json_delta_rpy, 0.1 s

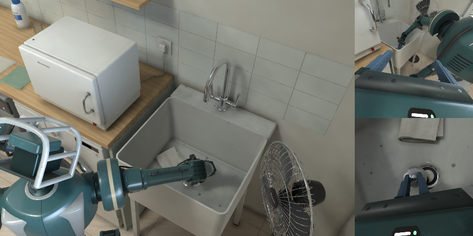R 313 -587 56, 39 31 -87, 60 -80 -1, 20. L 319 69 547, -27 -91 -32, -95 30 -5, 110. Camera -669 -254 1613, 66 -18 -73, -24 -97 2

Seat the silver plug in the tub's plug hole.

{"right": {"grip": 0.00}}
